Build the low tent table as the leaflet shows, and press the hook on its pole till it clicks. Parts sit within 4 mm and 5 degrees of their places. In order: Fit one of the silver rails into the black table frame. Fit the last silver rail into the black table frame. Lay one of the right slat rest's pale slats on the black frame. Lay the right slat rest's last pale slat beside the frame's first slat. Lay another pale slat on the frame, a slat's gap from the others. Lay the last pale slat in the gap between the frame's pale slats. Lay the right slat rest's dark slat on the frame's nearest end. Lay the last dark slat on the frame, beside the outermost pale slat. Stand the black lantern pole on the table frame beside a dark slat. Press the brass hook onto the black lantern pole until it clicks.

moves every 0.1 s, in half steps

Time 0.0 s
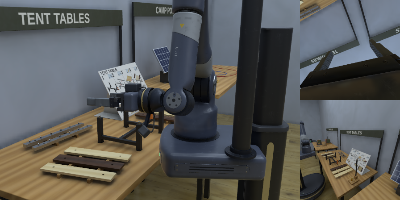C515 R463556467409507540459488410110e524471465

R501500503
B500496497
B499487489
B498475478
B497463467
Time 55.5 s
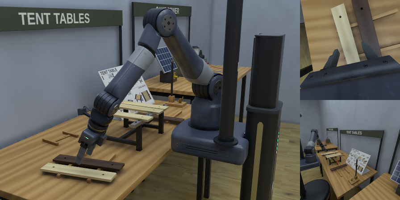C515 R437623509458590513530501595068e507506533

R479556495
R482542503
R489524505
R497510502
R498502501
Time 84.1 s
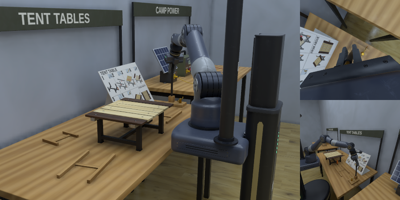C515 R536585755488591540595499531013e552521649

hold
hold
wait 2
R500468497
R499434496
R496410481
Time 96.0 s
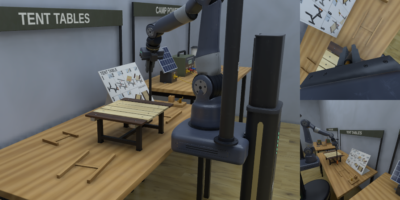C515 R498567654487590541595499532013e558478575

R499508498
R502508499
R503508498
hold
R503508500
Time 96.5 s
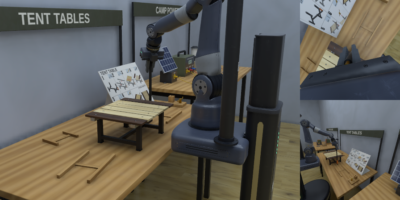C515 R499567654486590542595500532013e559478574

hold
R504508502
R502508503
hold
R500508503
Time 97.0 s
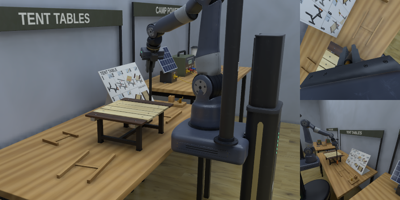C515 R499567654486590541595500532013e559478574

R500508503
hold
R498508501
R500508500
R502510499
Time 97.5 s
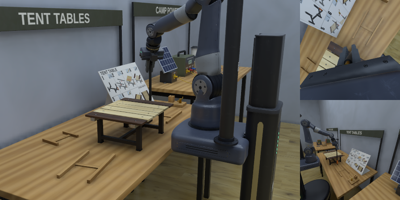C515 R499567654486590541595500532013e558478575

hold
hold
hold
R498510501
R496508501
R496508498
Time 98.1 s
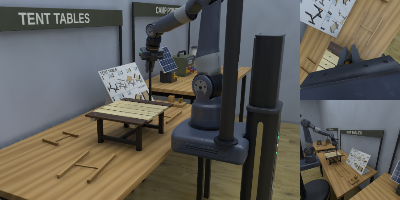C515 R498567654487590541595499532013e558478575

R498508497
R502508496
R503508498
R506508498
hold
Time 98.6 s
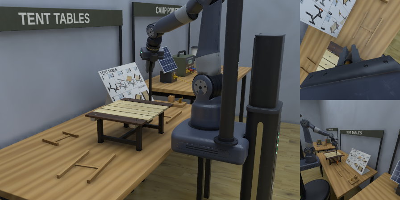C515 R499567653486590542595500532013e559478574

R506508501
R505508504
R504508505
R502508506
R499508506
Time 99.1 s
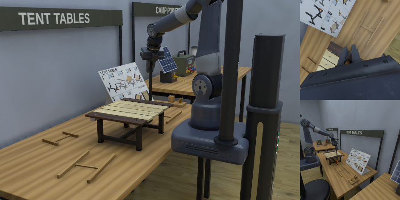C515 R499567654486590540595501532013e559478574

R498508504
R497508502
R497508502
R500508500
R503510498
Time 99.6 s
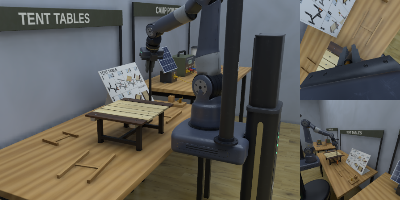C515 R498567654487590541595500532013e558478575

hold
hold
hold
R500492500
R502472499
R515454489
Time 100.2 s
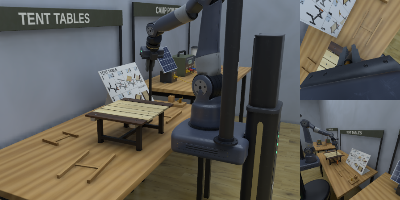C515 R499564654486590541595500532013e559478573

R531450478
R537446473
R534452473
R520470483
hold
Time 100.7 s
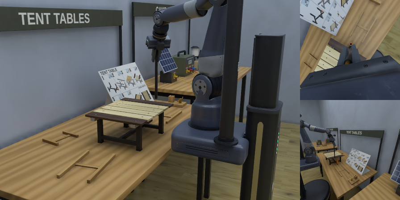C515 R507552647486590541595500532013e569479563

R501500502
hold
R497504502
R478520518
R462538533
